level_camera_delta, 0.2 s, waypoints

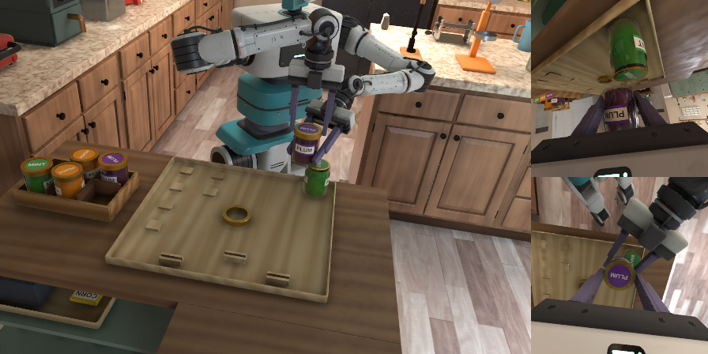R 151 523 1053, 0 100 0, 98 0 -18, 72. L 147 599 1047, -51 47 -72, 81 0 -58, 68. Base. Camera 1636, 4 54 84, 100 -8 0

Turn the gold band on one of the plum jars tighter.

R499499500500524500489 L500498500500497500495 B500500500
